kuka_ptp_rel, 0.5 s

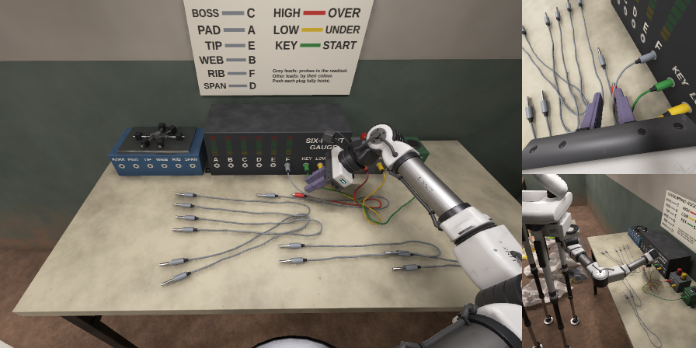R joints 56 82 -85 94 -62 77 -65, 751 60 869, -10 64 -76, 99 17 1, 22. Torso joints 575. Base. Head 20 44. Camera 248 27 1371, 68 24 -69, 34 -94 0

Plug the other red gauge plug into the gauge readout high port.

PTP_REL {A1 -1.20, A2 -2.92, A3 -3.82, A4 3.61, A5 -3.86, A6 -5.08, A7 2.95}
